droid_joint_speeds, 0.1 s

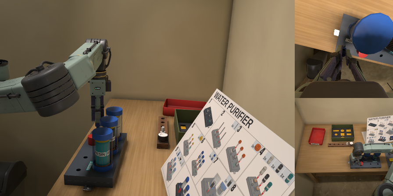R joints 56 103 -71 131 113 -95 78, 552 74 101, 0 0 -100, 0 -100 0, 8. Torso joints 608. Base. Camera 530 -863 459, 20 94 -29, 98 -20 4

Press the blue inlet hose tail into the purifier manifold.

[0.00, 0.00, 0.00, 0.00, 0.00, 0.00, 0.00, 1.00, 0.000, 0.000, 0.000, 0.00]
